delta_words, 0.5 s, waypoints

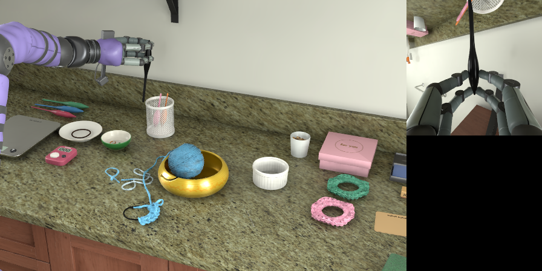R -150 520 1494, 80 18 57, -58 1 81, 14, tips 18 -16 146, 18 14 146, -18 9 146, -18 -10 146. Camera 790, 0 46 89, 100 0 0

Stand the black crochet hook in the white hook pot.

R right 2 down 5 away 68 tipaway 1 ccw 3 tipright 5 close 14t500512495i500482493m500482492r500520490
